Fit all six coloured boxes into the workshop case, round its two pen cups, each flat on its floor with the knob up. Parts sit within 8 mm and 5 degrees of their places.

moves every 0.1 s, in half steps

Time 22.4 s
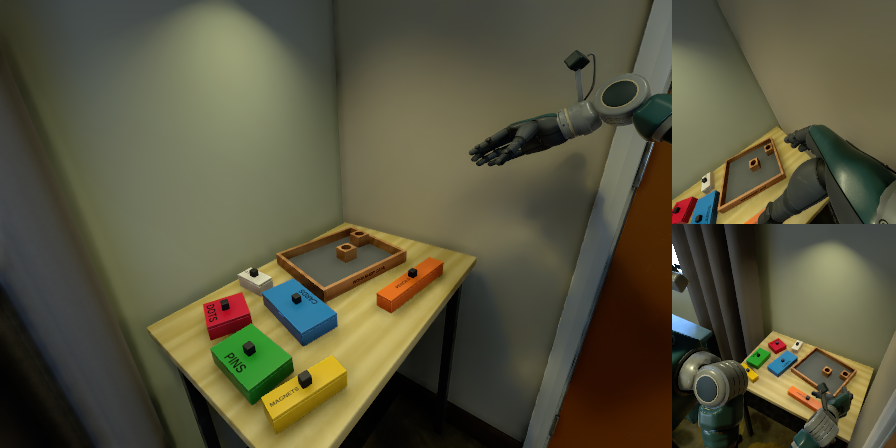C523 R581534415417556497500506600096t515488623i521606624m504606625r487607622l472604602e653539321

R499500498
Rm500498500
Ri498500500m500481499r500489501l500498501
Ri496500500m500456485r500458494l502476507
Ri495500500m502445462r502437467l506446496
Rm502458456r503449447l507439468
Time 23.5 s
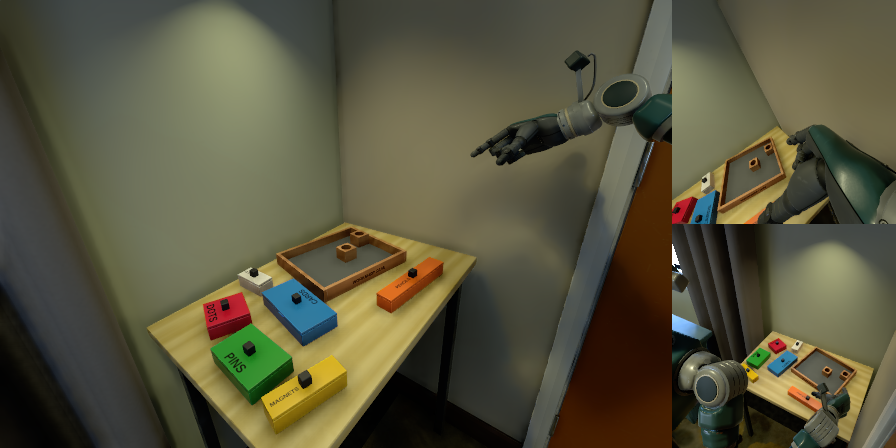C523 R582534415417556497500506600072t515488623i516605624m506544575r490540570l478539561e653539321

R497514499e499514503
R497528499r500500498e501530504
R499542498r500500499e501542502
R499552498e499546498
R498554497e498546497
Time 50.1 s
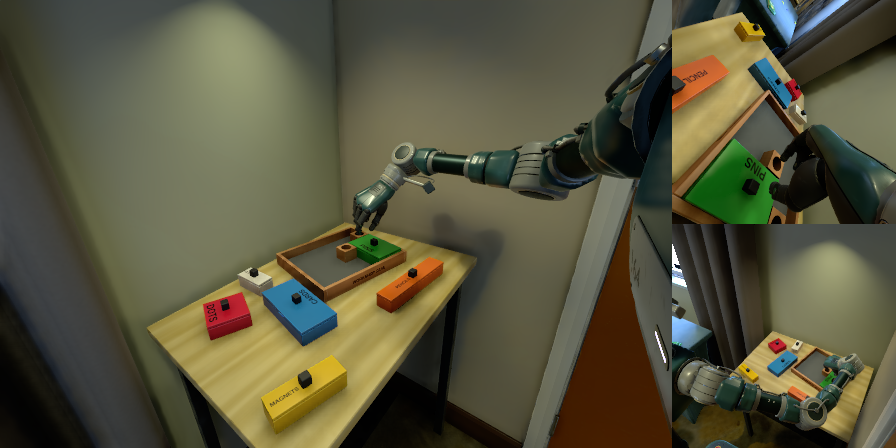C523 R516587446477595523420495440019t515523624i515571626m506543572r490540563l479538558e596537389

R402494460501490502500m500500502r500500502l500501501
R397496457501490502500r500500502l500501501
R396498455501490502500m500500501e427510504
R396498455501490502500
R397498457501488502500
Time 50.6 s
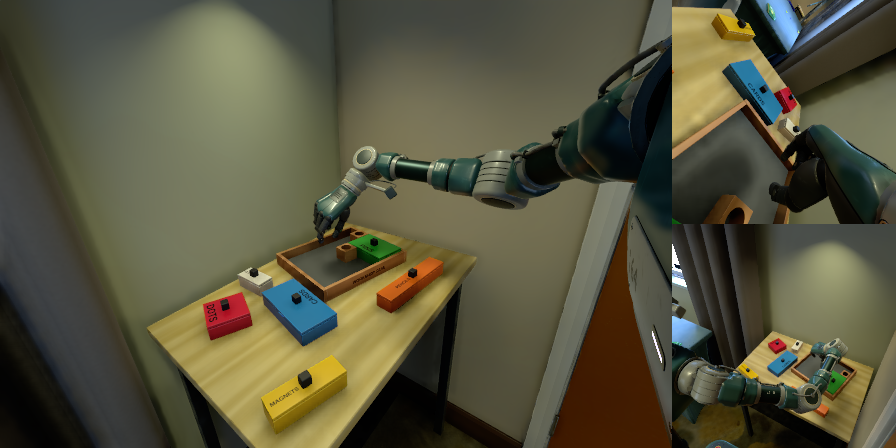C523 R489586436474594521426494433020t515522624i515572626m506543574r490540566l479539560e579541390

R397498457501490502500
R396496458503490501500
R396496458503490501500
R396498455501490502500
R397504457501490502500
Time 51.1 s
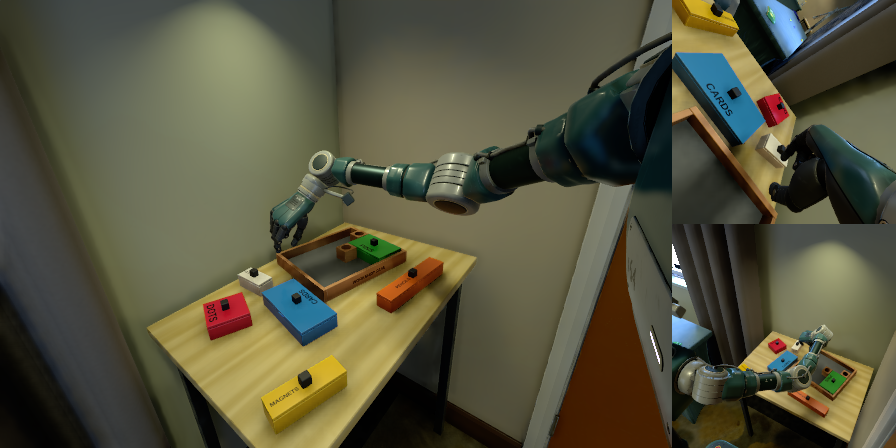C523 R462587426472594519432494427020t515522624i515572626m506543574r490540566l479539560e556541387

R401514459502490503500
R408524461504490502500
R428528469
R452522480503496501500
R480514489
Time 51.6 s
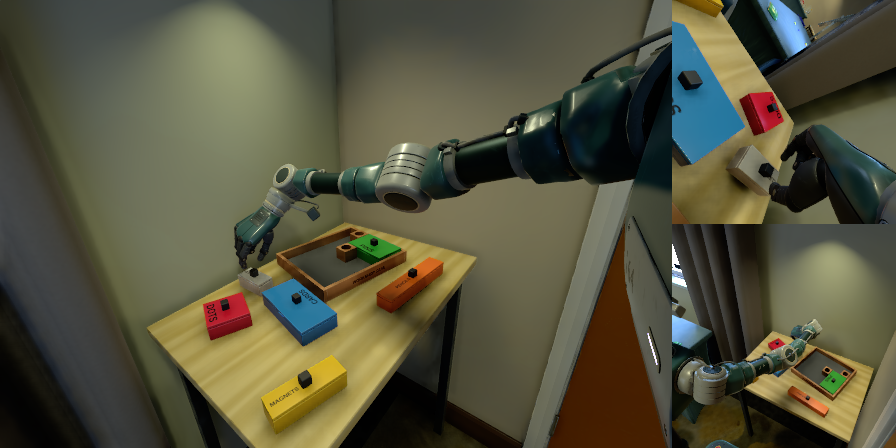C523 R443593419470594518437495422020t515522624i515572626m506543574r490540566l479539560e531534379

R495504493
hold
hold
R503496493
hold
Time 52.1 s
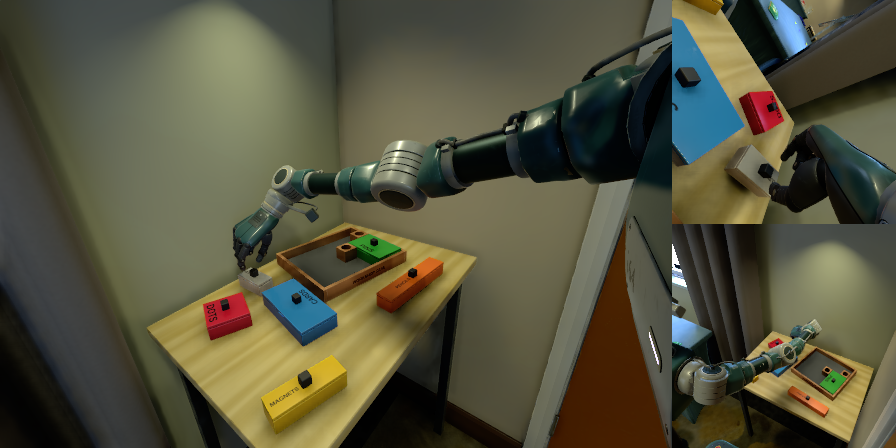C523 R443593419470593519437495422020t515522624i515572626m506543574r490540566l479539560e529533377

R504502492t500505500i500494500
R506510491
R504518492500502500500t500505500i500494500
R503520493t500504500i500494500
R503516493t500504500i500494500
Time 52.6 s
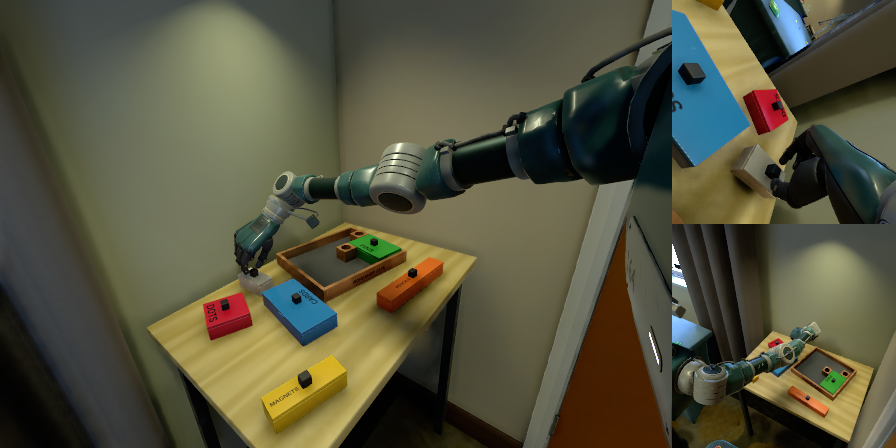C523 R443598419470594519437495423010t515528624i515564626m506543574r490540566l479539560e528534376

R503508493t500504500i500494500
R504502495t500504500i501494500
Rt500504500i501494500
Rt500502500i500497499
Rt501506498i501493497m500500499r500500499l500500499
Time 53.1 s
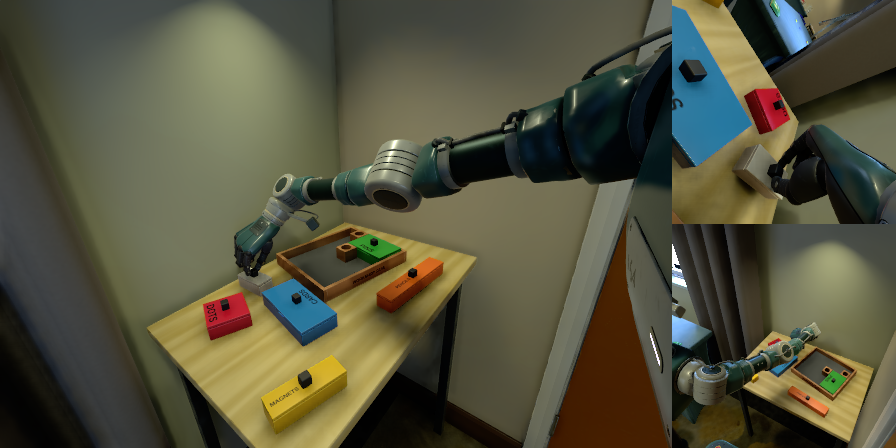C523 R443598419470593519437495423005t515531625i516559626m506544574r490540566l479539560e526532375

Rt501511497i502489496m500500497r500500497l500500497
Rt501512496i502489496l501500497
R507490495i502488496m500500497r500500497
R508476497500502500500m500500497r500500497l501501497
R513456501500510500500m500500497
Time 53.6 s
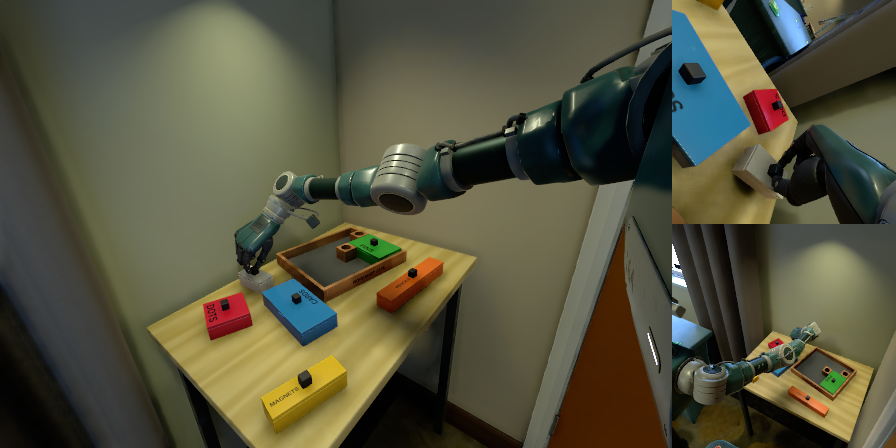C523 R443596419470594519436495423004t515532624i516558626m506544569r490540561l479540555e529534377

R523438506500518500500t501512497m500500497r500500497e579526540
R533436513500526500500m500500497r500500497l500500498
R537444518498532501500
R539462522498536501500m500500497r499501498l500500498
R540480526500538500500
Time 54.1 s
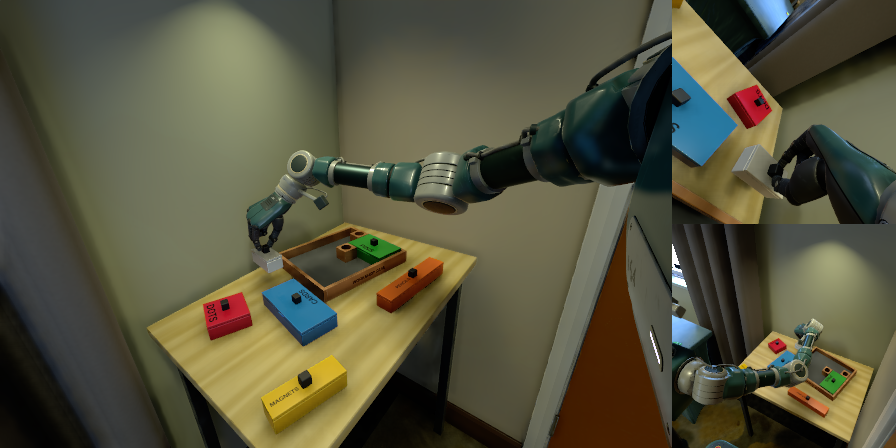C523 R452583425476594526418495443004t515532624i516558626m506544565r490540558l479540552e549540386

R541492528500540500500
R540498526500540500500m500501498r500501499l500501499
R541500525501538502500
R541498525501538502500
R541498528500540500500t502512496r500501499l500501499
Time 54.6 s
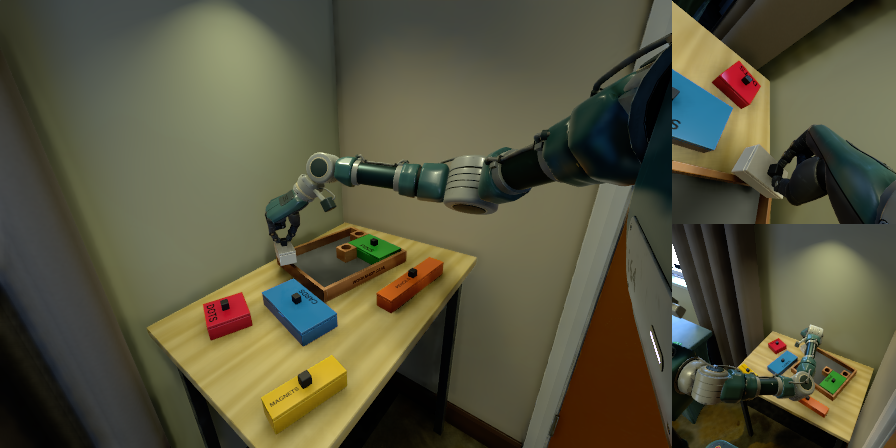C523 R463583433486593533404495474005t515532624i516558626m506545563r490541557l478541551e564542389

R539498529500540500500
R539498529500538500500
R541498528500538500500
R541498528500540500500
R541500528500540500500
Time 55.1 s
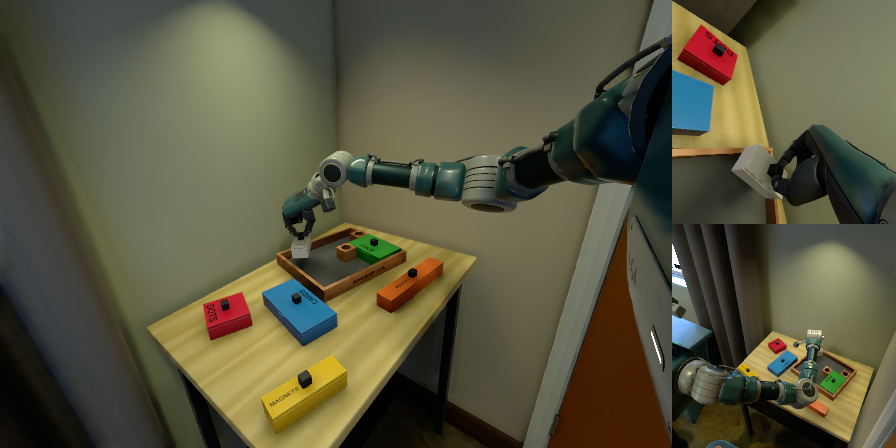C523 R474583441498593536401494509004t516532624i516558626m506545563r490542556l478542551e573542389

R540498530500540500500
R539498529502540499500
R539496529502540499500
R539496529500538500500
R542498529500538500500
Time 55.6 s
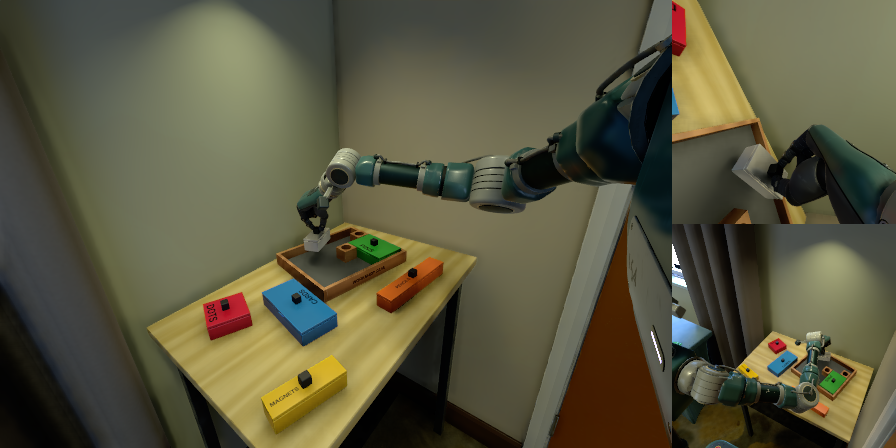C523 R484583449510593534409494542004t516532624i516558626m506545563r490542556l478542551e577543389

R542498529500538500500
R540498530502540499500e501496502
R539498529502540499500
R538498530502538499500
R538498530500538500500
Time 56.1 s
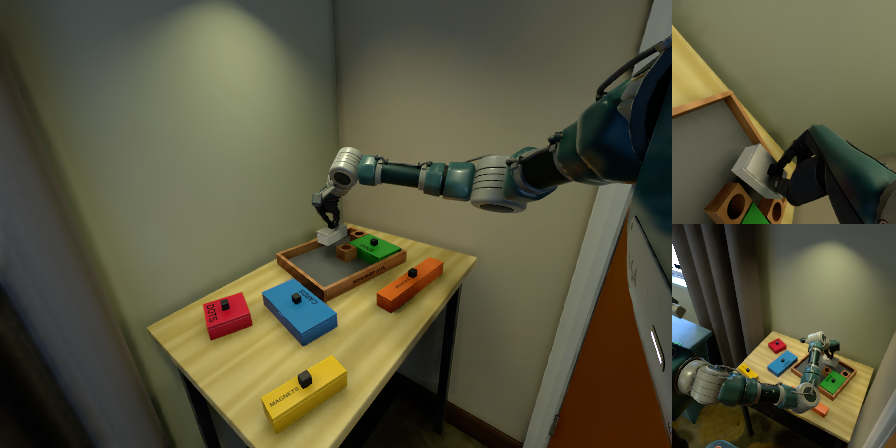C523 R495583457521593529429494570004t516532624i516558626m506545563r490542556l478542551e577543389

R534500525500534500500
R527502518500526500500
R518506512502516499500
R511508505502508499500
R504508499
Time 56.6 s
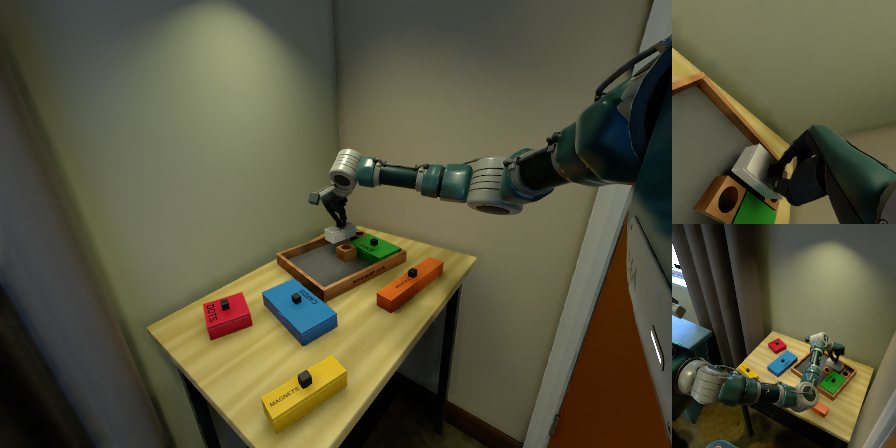C523 R501585461526593525442494581004t516532624i516558626m506545563r490542556l478542551e576543389

hold
hold
hold
R501500497
R500504500503500501500
R501510502
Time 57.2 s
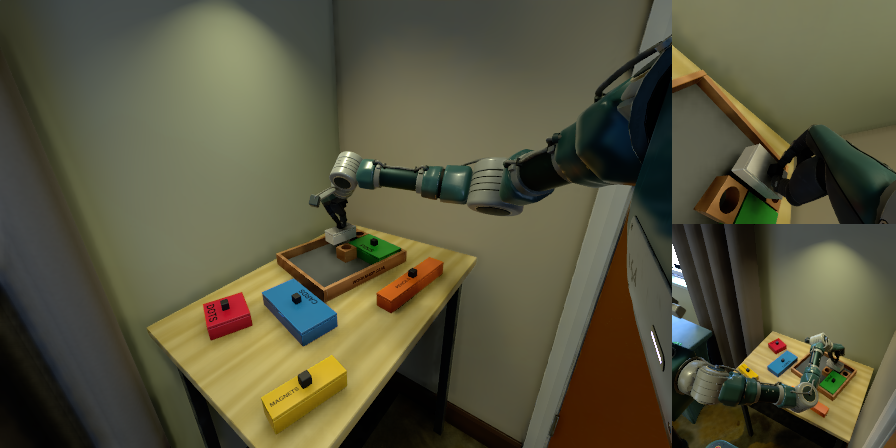C523 R501586461526593526442493581004t516532624i516558626m506545563r490542556l478542551e576544389

R502512499
R507510495
R511508495
R509510496
R503516498
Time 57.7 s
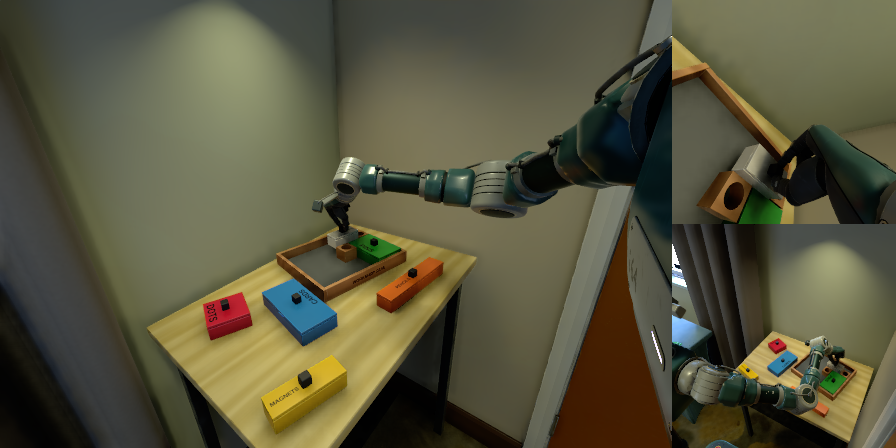C523 R502590461526593526442493581004t516532624i516558626m506545563r490542556l478542551e577545388

R499524498
R499528498
R501526497
R502520496
R502510496
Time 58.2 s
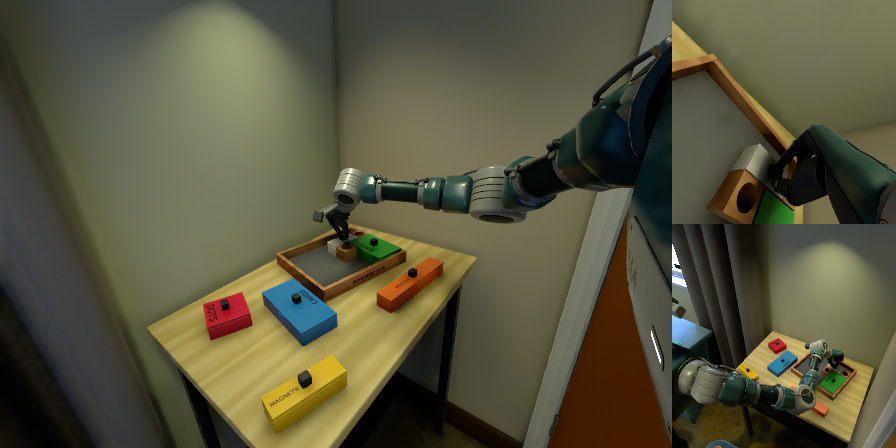C523 R502596461526593526442493581004t516532624i516558626m506545563r490542556l478542551e576547387

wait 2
Rt501506498i501494498
R501496497t500499500i500499500
Ri500501500
R501494497t500499500i500502500
R501482497t500499500i500502500
R504466495t500498500i499503500
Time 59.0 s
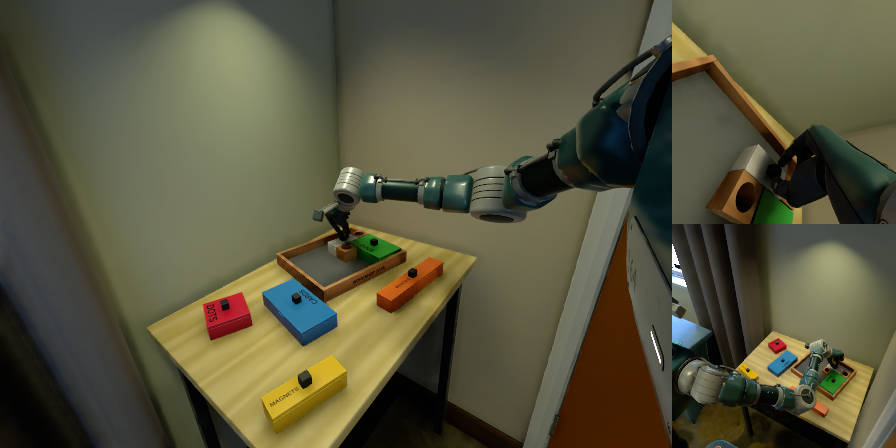C523 R502594461526593526442493581008t515530624i516561626m506545563r490542556l478542551e576547387

R513454484500498500500t500492500i499510500m500498503r500500503l500499503
R523454467t500492500i499510499m500498505r500499504
R542468444498496501500t500495500m500499508r500498508l501498506
R557484424498496501500t500498500l500499503e589482499
R569496414498496501500m500501506l500500503e601472496
